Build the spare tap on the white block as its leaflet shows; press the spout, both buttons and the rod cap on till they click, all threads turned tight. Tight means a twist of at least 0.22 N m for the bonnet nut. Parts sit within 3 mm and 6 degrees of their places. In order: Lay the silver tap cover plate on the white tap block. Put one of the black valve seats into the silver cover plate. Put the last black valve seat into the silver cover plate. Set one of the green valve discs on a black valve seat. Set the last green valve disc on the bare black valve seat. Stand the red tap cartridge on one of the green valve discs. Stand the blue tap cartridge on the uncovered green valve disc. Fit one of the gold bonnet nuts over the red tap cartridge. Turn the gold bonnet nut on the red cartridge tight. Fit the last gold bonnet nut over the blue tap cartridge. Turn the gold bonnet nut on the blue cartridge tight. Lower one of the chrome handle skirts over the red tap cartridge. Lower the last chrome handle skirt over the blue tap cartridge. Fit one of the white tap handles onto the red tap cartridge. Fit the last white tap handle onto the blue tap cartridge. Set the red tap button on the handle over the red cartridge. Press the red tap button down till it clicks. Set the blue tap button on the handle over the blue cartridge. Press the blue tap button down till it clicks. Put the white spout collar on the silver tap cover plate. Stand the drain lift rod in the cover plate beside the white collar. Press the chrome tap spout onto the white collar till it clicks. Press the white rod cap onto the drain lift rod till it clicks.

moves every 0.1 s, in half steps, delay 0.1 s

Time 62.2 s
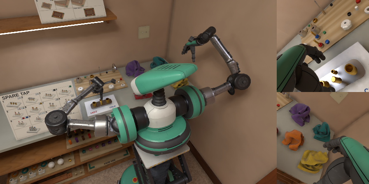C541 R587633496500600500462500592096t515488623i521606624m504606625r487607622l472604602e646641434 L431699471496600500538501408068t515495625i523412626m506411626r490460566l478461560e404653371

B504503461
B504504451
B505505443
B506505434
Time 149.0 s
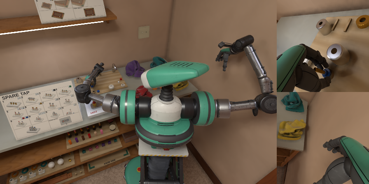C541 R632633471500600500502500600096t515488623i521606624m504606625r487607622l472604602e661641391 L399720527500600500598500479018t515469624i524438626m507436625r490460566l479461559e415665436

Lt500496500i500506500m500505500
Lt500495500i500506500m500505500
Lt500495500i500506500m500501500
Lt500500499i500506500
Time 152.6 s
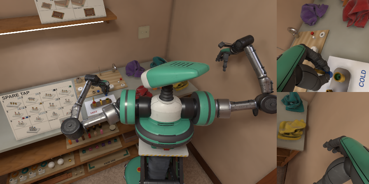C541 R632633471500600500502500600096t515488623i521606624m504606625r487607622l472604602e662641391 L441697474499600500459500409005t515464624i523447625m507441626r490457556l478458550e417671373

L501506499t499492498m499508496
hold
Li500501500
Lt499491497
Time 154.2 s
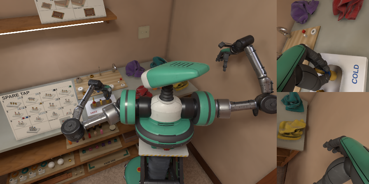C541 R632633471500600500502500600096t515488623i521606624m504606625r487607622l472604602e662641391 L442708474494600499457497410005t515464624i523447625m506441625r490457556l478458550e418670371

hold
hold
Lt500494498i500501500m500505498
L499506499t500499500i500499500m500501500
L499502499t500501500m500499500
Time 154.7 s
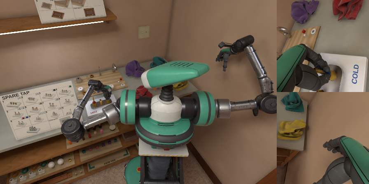C541 R632634471500600500502500600096t515488623i521606624m504606625r487607622l472604602e662641391 L442708474494600499457497410005t515465624i524448625m506441625r490457556l478458550e418670371

L499496499t500501500i500497500m500498500
L499480499t500502500i500497500m500497500
L500462500t500503500i500497500m500497500
L500444500t500509500i500487500m500492500r500502504l500501503
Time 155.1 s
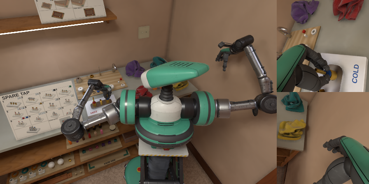C541 R632633471500600500502500600096t515488623i521606624m504606625r487607622l472604602e661641391 L442705473494600499457496410010t515466624i524445625m506438625r490457556l478458550e418670371

L499436501500494500500t500514500i500483500m500487500
L485448511500476500500t500516500i500480500m500485500r500502507l501502506e491502516
L470470518500454497500t500511500m500491500r500500504l500501503
L455496526500442497500r500500503l501502504
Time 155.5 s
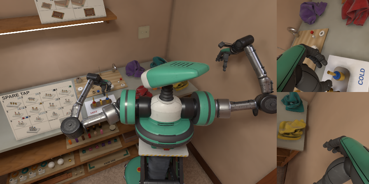C541 R632633471500600500502500600096t515488623i521606624m504606625r487607622l472604602e662641391 L439694475495600498472497404044t515482624i524424625m506423626r490459562l478460556e416669375

L446510532500438500500r500500502l501501503
L442518534501436501500r500500502
L442518534503436500500r500500502l500500502e491486522
L442520534503436500500r500500502e489490533
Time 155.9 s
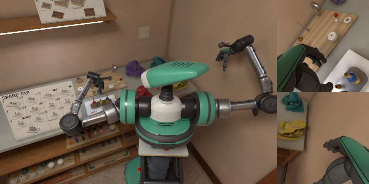C541 R632633471500600500502500600096t515488623i521606624m504606625r487607622l472604602e662641391 L430697481497600497510497401047t515484624i524422625m506422626r490459564l479461558e415666377

L442518534501436501500e485490540
L442518534501436501500r500501501e484490548
L444520533501436501500e484492553
L444524533501436501500
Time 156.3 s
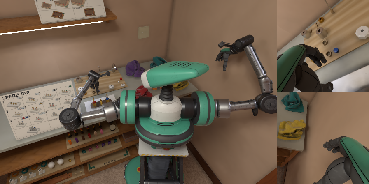C541 R632633471500600500502500600096t515488623i521606624m504606625r487607622l472604602e661641391 L417701489499600497557498418047t515484624i524422625m506422626r490460566l478461559e411664387

L445524534501436501500
L445524534501436501500
L445526534501434501500
L445526531501436501500
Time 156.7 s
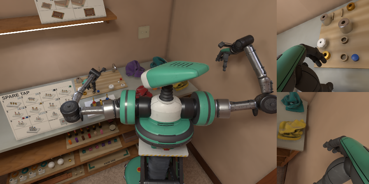C541 R632633471500600500502500600096t515488623i521606624m504606625r487607622l472604602e661641391 L405706496501600498587498451047t515484624i524422625m506422626r490460566l478461559e409663400

L446526532501436501500
L445526531500436503500
L446526532500438503500
L452524529500444503500
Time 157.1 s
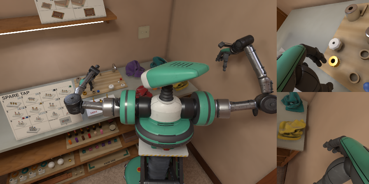C541 R632633471500600500502500600096t515488623i521606624m504606625r487607622l472604602e661641391 L394711502501600499600499494047t515484624i524422625m506422626r490460566l478461559e409664415

L460520523501450501500
L470518518501460501500
L478516512500470503500
L489514506500480503500
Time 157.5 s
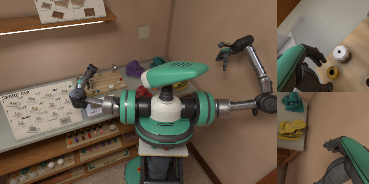C541 R632633471500600500502500600096t515488623i521606624m504606625r487607622l472604602e661641391 L388715507500600500597500523047t515484624i524422625m506422626r490460566l478461559e412665426

L496510502501488501500
hold
L500502500500498500500
L500500500
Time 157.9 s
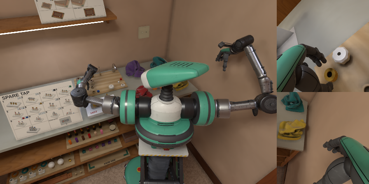C541 R632633471500600500502500600096t515488623i521606624m504606625r487607622l472604602e661641391 L387717507500600500596500529047t515484624i524422625m506422626r490460566l478461559e412665428

hold
hold
L500506500
L500512500
L500524500
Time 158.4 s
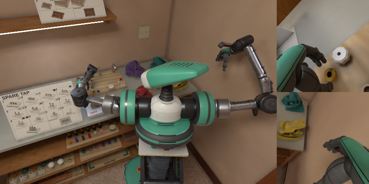C541 R632633471500600500502500600096t515488623i521606624m504606625r487607622l472604602e661641391 L387718507500600500596500529047t515484624i524422625m506422626r490460566l478461559e412666428

L500530500
L500530500
L500524500
L500516500
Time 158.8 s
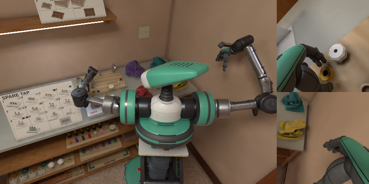C541 R632633471500600500502500600096t515488623i521606624m504606625r487607622l472604602e661641391 L387723507500600500596500529047t515484624i524422625m506422626r490460566l478461559e412667428

L500508500
hold
Lm501500500
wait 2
Lt500495500i500504500m500505500
hold
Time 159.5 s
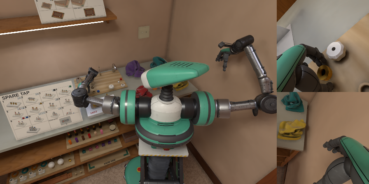C541 R632633471500600500502500600096t515488623i521606624m504606625r487607622l472604602e661641391 L387725507500600500596500529047t515484624i524422625m507423625r490460566l478461559e412667428

Li500504500m500505500
Lt500496500i500504500m500505500
Lt500496500i500504500m500505500
Lt500496500i500504500m500505500
